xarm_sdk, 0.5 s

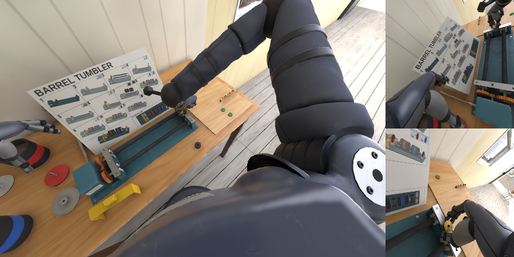R 478 -157 921, 0 0 -100, 74 -68 0, 24, tips 16 27 125, 24 64 126, 6 66 125, -10 40 66, -21 39 60. L 430 301 1041, 0 0 -100, -87 50 0, 96, tips 15 12 123, 21 -106 124, 4 -106 125, -13 -107 122, -28 -104 102. Base. Camera 112 -29 1387, 47 -22 -85, -43 -90 0
right.set_servo_cartesian([478.1, -157.1, 920.7, -179.9, 0.0, 47.4])
right.set_gripper_position(209)
right.move_thumb(15.6, 26.7, 124.6)
right.move_index(24.0, 64.3, 125.5)
right.move_middle(6.3, 66.2, 125.1)
right.move_ring(-10.3, 40.1, 65.7)
right.move_little(-21.2, 38.9, 59.9)
left.set_servo_cartesian([429.8, 301.3, 1040.7, 179.9, -0.1, -120.1])
left.set_gripper_position(850)
left.move_thumb(15.1, 12.0, 123.1)
left.move_index(21.1, -105.7, 124.2)
left.move_middle(4.0, -106.2, 125.3)
left.move_ring(-12.5, -106.9, 121.6)
left.move_little(-28.1, -104.4, 102.2)
base.move(0.0, 0.0, 0.0)

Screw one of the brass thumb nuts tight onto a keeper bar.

right.set_servo_cartesian([479.0, -157.2, 920.7, -179.8, 0.0, 25.2])
right.set_gripper_position(34)
right.move_thumb(18.0, 56.4, 113.3)
right.move_index(21.8, 50.9, 120.5)
right.move_middle(5.6, 52.1, 119.2)
right.move_ring(-10.3, 40.0, 61.1)
right.move_little(-20.3, 39.9, 54.5)
left.set_servo_cartesian([429.6, 301.2, 1040.8, 179.9, -0.1, -120.1])
base.move(-0.1, 0.0, 0.0)
